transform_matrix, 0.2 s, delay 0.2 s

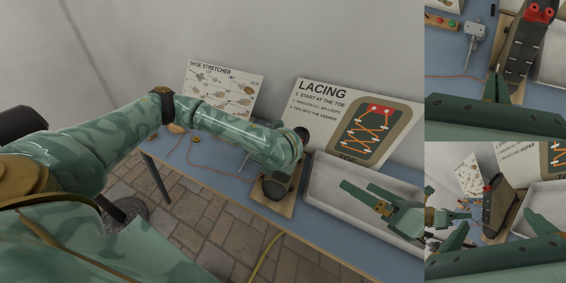R 500 -169 205, 58 72 -38, 61 -69 -38, 110. L 494 51 147, 50 2 -86, 4 -100 0, 3. Base. Camera 135 43 573, 58 37 -72, 54 -84 0
right matrix: 0.535 0.614 0.580 0.500 0.010 -0.691 0.722 -0.169 0.845 -0.381 -0.377 0.205; gripper: 0.110
left matrix: 0.864 0.038 0.502 0.494 0.031 -0.999 0.023 0.051 0.502 -0.004 -0.865 0.147; gripper: 0.003
base: 0.000 0.000 0.000

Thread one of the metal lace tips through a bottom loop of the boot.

right matrix: 0.535 0.614 0.580 0.500 0.010 -0.691 0.722 -0.169 0.845 -0.381 -0.376 0.205
left matrix: 0.896 0.029 0.444 0.478 0.024 -1.000 0.016 0.023 0.444 -0.003 -0.896 0.103; gripper: 0.000
